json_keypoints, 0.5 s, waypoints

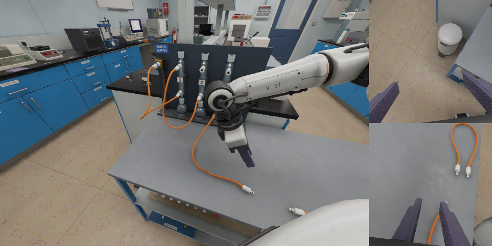R 305 -329 136, -28 -45 -85, -84 54 -1, 36. L 417 300 362, 42 0 -91, 0 -100 0, 128. Base. Head -22 39. Camera 149 -32 500, 72 -29 -64, -37 -93 0
{"right": {"points": [338.7, -275.2, 237.9, 328.4, -344.6, 136.6, 281.0, -314.3, 136.3]}, "left": {"points": [366.1, 300.3, 470.8, 416.4, 226.3, 361.9, 416.7, 374.3, 362.0]}, "base": [0.0, 0.0, 0.000], "head": [-0.381, 0.689]}

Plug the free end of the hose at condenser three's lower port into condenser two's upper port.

{"right": {"points": [308.0, -287.5, 172.0, 275.3, -345.4, 68.2, 242.7, -299.5, 68.1]}, "left": {"points": [366.0, 300.3, 471.2, 416.3, 226.3, 362.3, 416.6, 374.3, 362.4]}}
